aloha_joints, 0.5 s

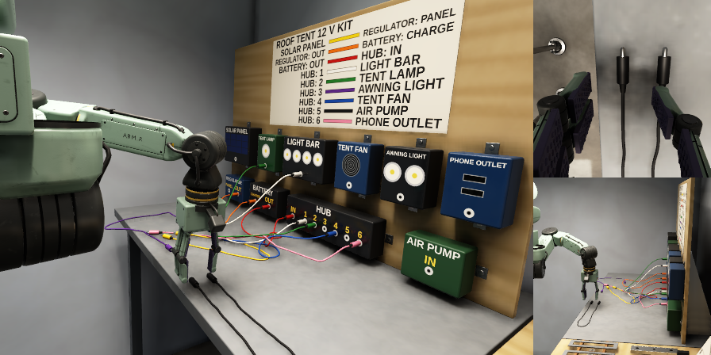R joints -99 106 83 144 -101 -86 -134, 485 149 51, 0 12 -99, 100 -2 0, 54. Torso joints 617. Base. Camera 224 -441 350, 58 80 -16, 81 -58 5
[-1.728, 1.859, 1.443, 2.508, -1.758, -1.499, -2.338, 0.45, 0.617, 0.000, 0.000, 0.000]

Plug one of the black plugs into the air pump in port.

[-1.708, 1.825, 1.545, 2.521, -1.655, -1.466, -2.365, 0.20, 0.617, 0.000, 0.000, 0.000]
